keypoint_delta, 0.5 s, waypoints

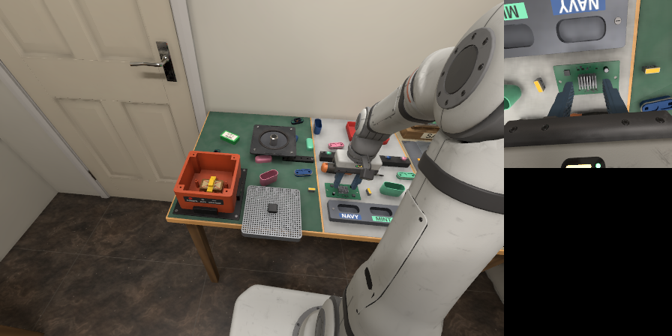R 283 544 424, 0 100 0, -99 0 10, 42. Base. Head 8 48. Camera 579, 0 74 67, 100 0 0

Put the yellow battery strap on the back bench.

R446418501492500500508500498 B500500500
